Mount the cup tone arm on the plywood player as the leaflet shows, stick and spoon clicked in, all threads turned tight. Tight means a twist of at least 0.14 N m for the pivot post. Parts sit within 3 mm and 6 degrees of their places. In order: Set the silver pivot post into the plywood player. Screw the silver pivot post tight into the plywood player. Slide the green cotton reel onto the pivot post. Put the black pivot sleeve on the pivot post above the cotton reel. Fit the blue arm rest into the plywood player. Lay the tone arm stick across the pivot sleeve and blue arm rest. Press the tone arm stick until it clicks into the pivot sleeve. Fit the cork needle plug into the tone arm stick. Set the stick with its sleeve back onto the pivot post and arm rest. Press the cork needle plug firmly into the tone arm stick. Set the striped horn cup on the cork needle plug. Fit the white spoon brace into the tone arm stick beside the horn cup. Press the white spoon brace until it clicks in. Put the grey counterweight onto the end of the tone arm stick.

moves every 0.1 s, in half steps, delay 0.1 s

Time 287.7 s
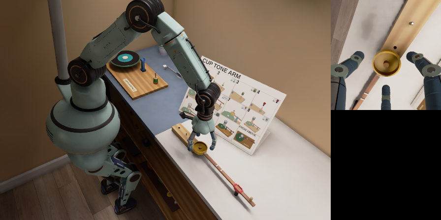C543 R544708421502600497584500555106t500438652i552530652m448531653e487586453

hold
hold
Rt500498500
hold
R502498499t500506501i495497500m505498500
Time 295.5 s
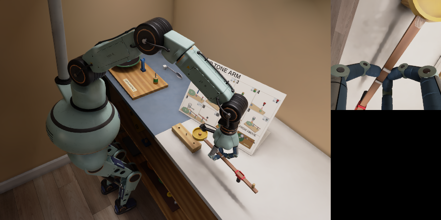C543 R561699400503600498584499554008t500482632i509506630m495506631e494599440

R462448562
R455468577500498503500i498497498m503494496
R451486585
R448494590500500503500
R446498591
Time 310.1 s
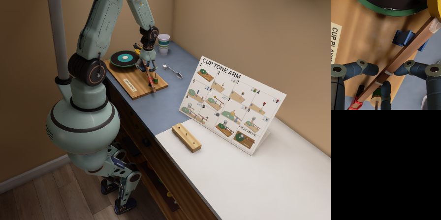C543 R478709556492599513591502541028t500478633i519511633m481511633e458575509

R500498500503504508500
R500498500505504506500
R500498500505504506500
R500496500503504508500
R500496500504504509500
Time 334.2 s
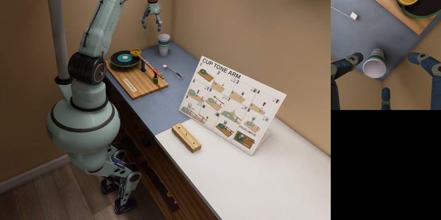C543 R485671618502600509439494579089t500447646i546526647m455526647e455593535

R549548541
R548542536497500500500
R542536529
R533530523
R518516514502502499500
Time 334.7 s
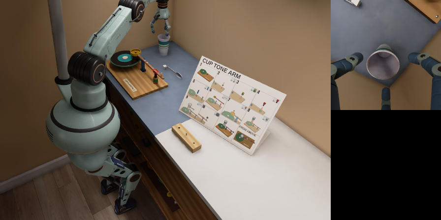C543 R498684628499600499441500581090t500447646i546526647m455526647e463624550

hold
hold
hold
hold
hold
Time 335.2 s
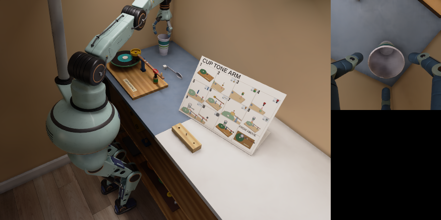C543 R501687631500600500442500581090t500447646i546526647m455526647e465633553

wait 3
R501520502
R500538503
R500546503
R500544500
R502538499
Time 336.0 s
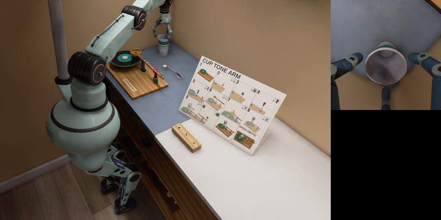C543 R501694631500600500442500581090t500447646i546526647m455526647e465633553

R500526500
hold
R500502500
R500500500
hold
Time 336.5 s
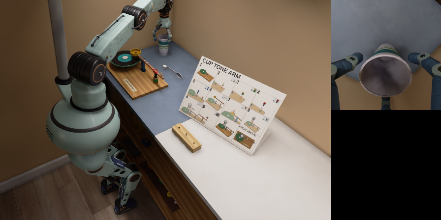C543 R501699631500600500442500581090t500447646i546526647m455526647e465633552

R497498500502498499500
R490484490506500498500
R477466477510504497500
R463448461516506495500
R451438452519506495500
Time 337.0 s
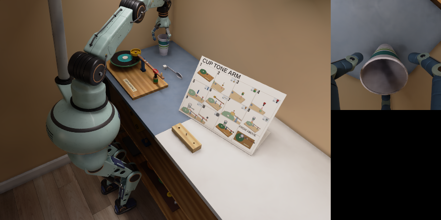C543 R500697630501600503442498582090t500447646i546526647m455526647e463619548

R446434446519506495500
R445436444518506497500
R444442442516506498500
R444446442511508502500
R440450440502508503500
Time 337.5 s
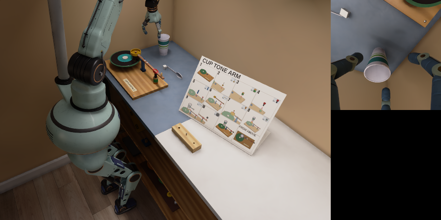C543 R485679615507597522448484584090t500447646i546526647m455526647e453584527

R438456439496508505500
R436462438486510508500
R436466438476510508500
R438474442472508509500
R444486447469508509500
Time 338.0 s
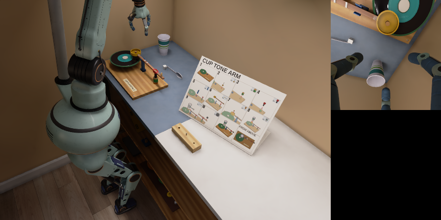C543 R470668600505598519455485588090t500447646i546526647m455526647e444571511

R463510465478506507500
R481528482488504504500
R492524493
R497510500496500501500
hold
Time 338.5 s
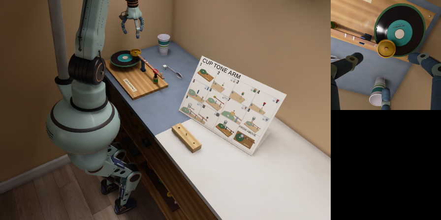C543 R459669589500600501461499592090t500447646i546526647m455526647e443571511

hold
R509496508509500498500
R520490520520498497500
R529486531528498494500
R536488541532498493500
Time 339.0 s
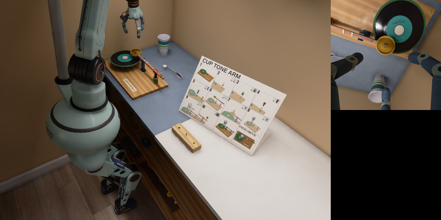C543 R461668591501600507460494591090t500447646i546526647m455526647e443570510

R546498553532498493500
R554510564527498492500
R556530570505498496500
R555546569484498502500
R550550562471498505500
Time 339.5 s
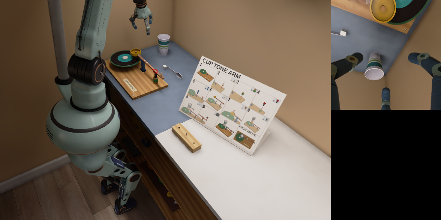C543 R472668605506596529458476588090t500447646i546526647m455526647e447574515

R547546552468498507500
R551542547472500506500
R558540549480500503500
R561532547488500501500
R560526542
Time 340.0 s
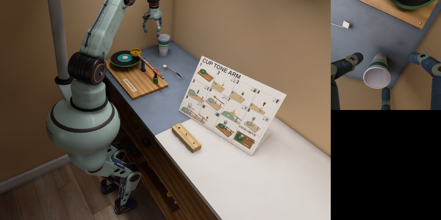C543 R488682621500600502457499590090t500447646i546526647m455526647e457602541

R552520536
R543516527
R525508516
hold
hold
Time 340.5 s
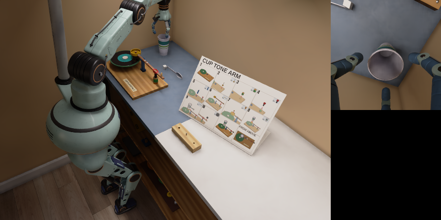C543 R500687629500600500457500590090t500447646i546526647m455526647e464626551

R500498500500500500500
hold
hold
R504520505
R506540508
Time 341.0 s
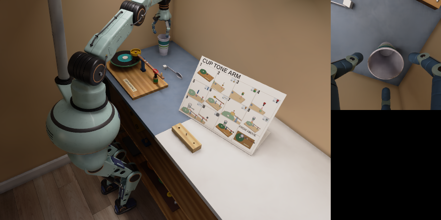C543 R500687630500600500457500590090t500447646i546526647m455526647e464627551

R506548508
R502546503
R500538500
R500524500
R500514500
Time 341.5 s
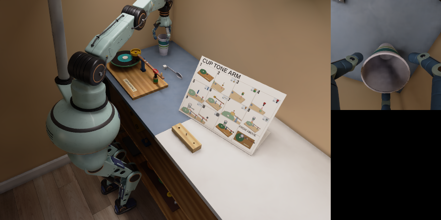C543 R501698631500600500457500590090t500447646i546526647m455526647e465633552

hold
hold
hold
Rt500505500i496497500m504497500
hold
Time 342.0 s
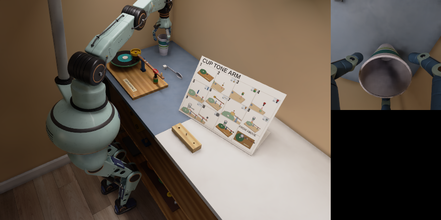C543 R501700631500600500457500590090t500447646i546526647m455526647e465633552

Rt500505500
Rt500505500i496498500m504498500
Rt500505500i496498500m504498500
Rt500505500i496498500m504498500
Rt500505500i496498500m504498500
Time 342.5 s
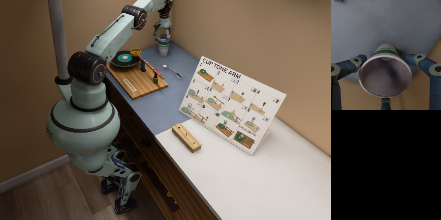C543 R501700631500600500457500590075t500455646i540523647m460523647e465633552

Rt500505500i496498500m504498500
Rt500504500i496498500m504498500
Rt500501500i498499500m502499500
R500496500t500501500i497498499m503498499
R499478498
R496454498503500500500
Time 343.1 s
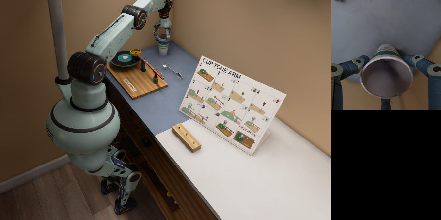C543 R501700631500600500457500590069t500458646i537522647m463522647e465633552

R486432488508500497500
R473422475512502496500
R459422459516502495500
R450430448521500494500
R444440442521500494500
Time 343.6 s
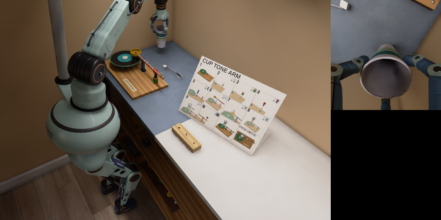C543 R496682626503600509458493590068t500458647i537521646m463521646e460605542

R442444441519500495500
R441448439513500498500
R438454439508500501500
R437460440500500503500
R437466437489502506500
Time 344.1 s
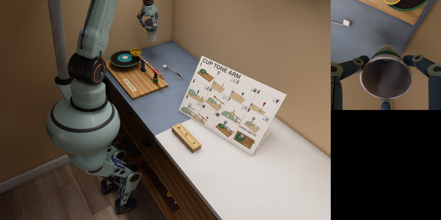C543 R482668612507597525457481588068t500458647i537521646m463521646e449576518

R434474437478502507500
R434484437473502508500
R442506446470502507500
R453526455472500506500
R472540473482500506500
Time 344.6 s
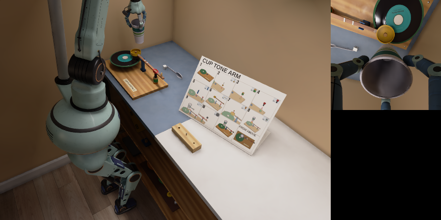C543 R463662593502600508459493591068t500458647i537521646m463521646e442570509

R486542488
R496528495496500501500
hold
hold
hold
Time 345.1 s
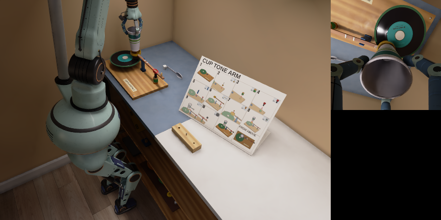C543 R459669589500600500459501591068t500458647i537521646m463521646e442571512

R503504500
R503508500t500502499i499498500m501499500
R503512500
R500514500
R500514500t500502500i498499500
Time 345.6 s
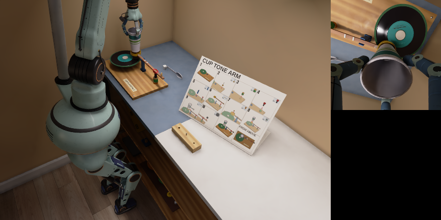C543 R459671589500600500459500591068t500458646i537521646m463521646e443572513

R500514500
R500514500
R500514500
R500510500
hold
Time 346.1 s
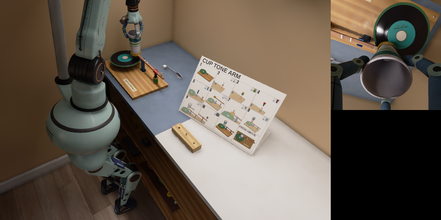C543 R459675589500600499459501591068t500459646i537521646m463521646e443573514

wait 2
Rt500501500i499500500m501499500
Rt500499500i500500501m500500501
Rt500498500i502501500m498501500
Rt500496500i504502500m496502500
Rt500489500i509505499m491505499
Rt500487500i510506500m490506500
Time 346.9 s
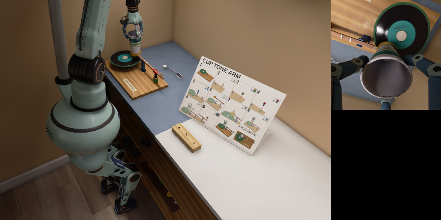C543 R459675589500600500459501591072t500457646i539522647m462522647e443573514

Rt500490500
hold
hold
hold
R500492500
R500478500
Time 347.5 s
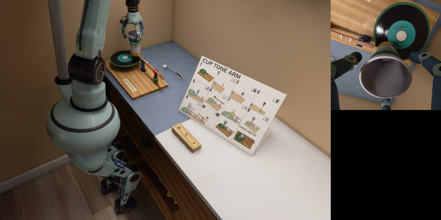C543 R459675589500600500459501591095t500444646i548527647m452528647e443573514

R500466500
R500458500
R500460500
R500466500
R500478500
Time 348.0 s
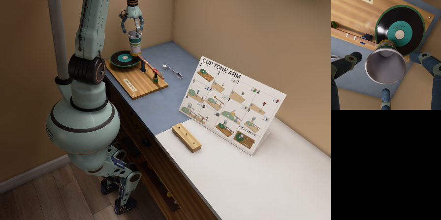C543 R459667589500600500459500591095t500444646i548527647m452528647e442571511

R500490500
hold
hold
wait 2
R503474500502502499500t500513500i490495500m510494500
R509446498504506499500
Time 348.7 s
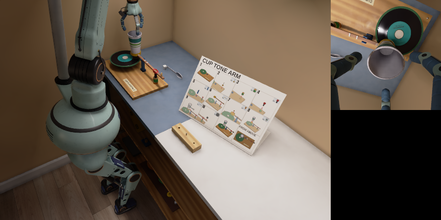C543 R459664589500600500459500591095t500444646i548527647m452528647e442570510

R525434493512520499500t500512500i490494500m510494500
R547438492519534495500t500512500i490494500m510494500
R560470490525544496500t500511500i490494500m511494500
R567504489528550497500t500512500i489494500m511494500
R570526487524554499500t500512500i489494500m511494500
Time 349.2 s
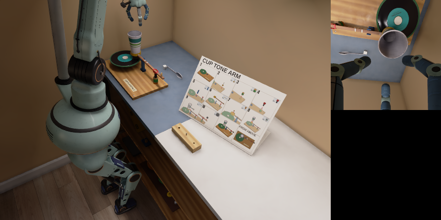C543 R467650588503599510477491597065t500461647i536521647m464520647e442566500

R573540487520556503500t500510500i489494500m511494500
R576556490512554506500t500503499i496497499m504498499
R574568492506554508500t500506498i491495497m509495497
R571580491498552511500t500501500i498499499m502499499
R567584492490550513500t500505499i494497498m506497498
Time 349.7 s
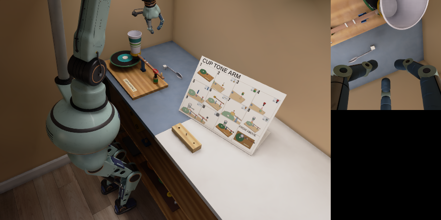C543 R487661585510597524528474592035t500475646i523513647m478513646e447567500

R565588493484546515500t500505499i494496498m506497498
R559590495482542513500t500500501i500500501m500500501
R551592494483538511500t500502500i498498500m502498500
R541590494484530509500t500497501i504502502m496502502
R528586497489522506500t500498501
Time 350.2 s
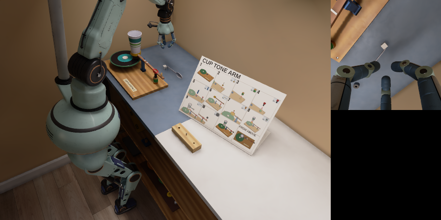C543 R504684583504600509568491573023t500479646i517510645m483510645e462581517

R519584498492514503500
R510570500496508501500
R504554499
R502530499
R499510498500500500500
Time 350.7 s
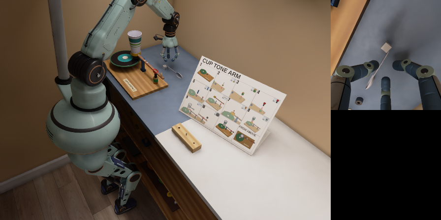C543 R510707583500600500579500561029t500477647i520511646m480511646e470594526

hold
hold
R503518500
R504538502
R503546500
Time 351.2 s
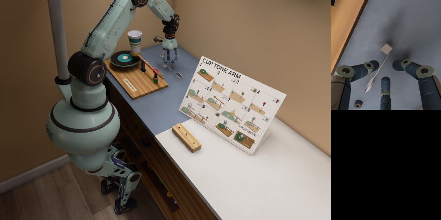C543 R510710582500600500579500561029t500477647i520511646m480511646e471595527

R500544500
R500534500
R500524500
R500512500
hold
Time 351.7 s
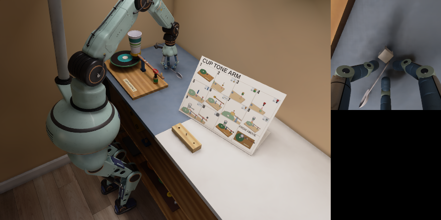C543 R511720583500600500579500561029t500477647i520511646m480511646e474600530

hold
hold
Rt500506500i496498501m503498501
hold
Rt500506500i496498500m504498500
Rt500506500i495497500m505497500
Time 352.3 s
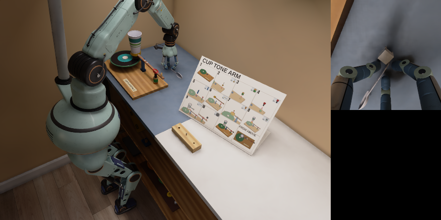C543 R511721583500600500579500561024t500481647i518510647m482510647e474601530

Rt500506500i495497500m505497500
Rt500506500i495497500m505497500
Rt500506500i495497500m505497500
Rt500506500i494497500m505497500
Rt500504500m505497500
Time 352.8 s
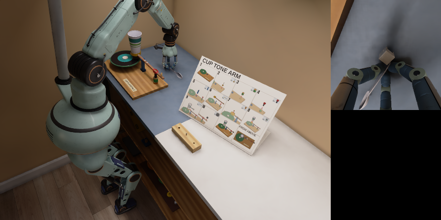C543 R511721583500600500579500561008t500490647i511506647m489506647e474601530

Rt500500499i499499499m506496499
Rm507496499
Rt500507497i494495497m505496497
Rt500511496i491494496m505496496
Ri491494496
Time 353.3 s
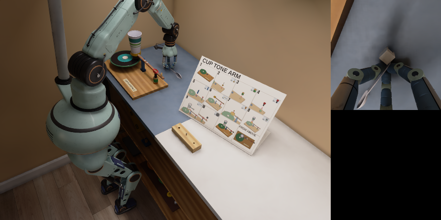C543 R511721583500600500579500561002t500490647i508505647m494505648e474601530

R500486500503498500500t500508496i493494496m505495496
R500462500m505494496
R495440494502486499500i494493496
R488426487505468496500
R481430482507454492500
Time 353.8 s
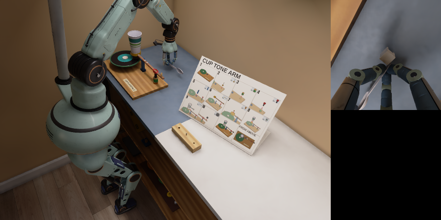C543 R510711582501600502573498568001t500492647i507506647m493505647e472596527

R479450479508448491500
R477464477508446491500
R479470476507444490500
R477472477506444488500
R477472477503444488500i495493496m504493496
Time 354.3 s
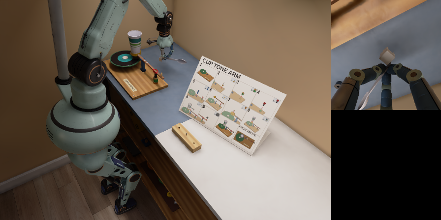C543 R505700576507599511536487592001t500492647i507505647m493505647e463581516

R477472477503444488500
R479472479502446486500
R477474477502446486500
R477474477499444486500
R479476476498444487500t500509496i496493496m503494497
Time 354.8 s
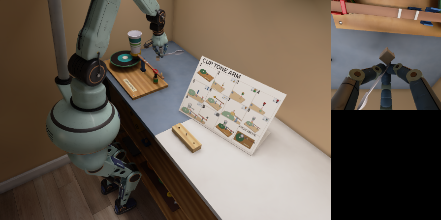C543 R498692570513597520478483596001t500491647i507505647m493505647e455572506

R477476477496444485500
R477478477496446485500
R479478479495446486500
R477480477492444489500
R477484477490444487500
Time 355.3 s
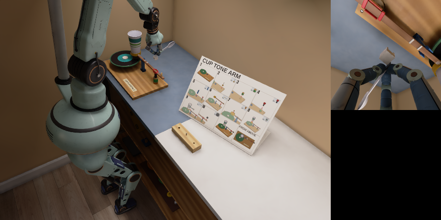C543 R492685563515596524431493572001t500491647i507505647m493505647e448567497

R479486479490446487500
R479486479489446486500
R480486477489446486500
R479488476489446486500
R477490477489446486500
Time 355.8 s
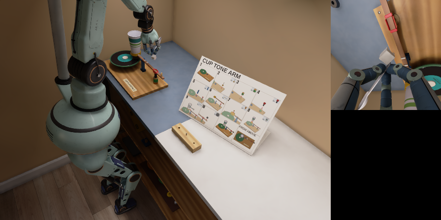C543 R487682558516596523406508532001t500491647i507505647m493505647e443563489

R477492480488446484500
R479494479486446485500
R479494479486448485500
R479494479485448484500
R479494479485448484500
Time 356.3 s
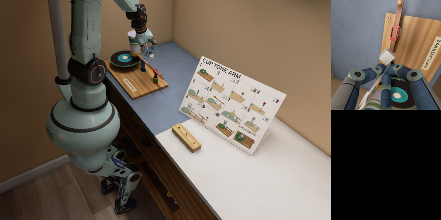C543 R480680551520596521406525476001t500491647i507505647m493505647e438561483

R479498479483448485500
R477504477485450487500
R479522486487456490500
R484550499491470492500
R483560521495486496500
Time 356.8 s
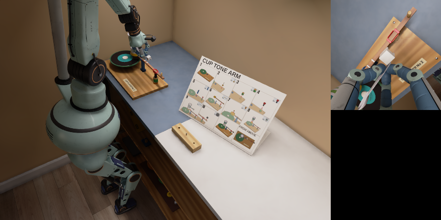C543 R475682546524595518431530434001t500491647i507505647m493505647e435560478

R474546545
R471528557502498499500
R472520559502500499500
R480518556
R494516548
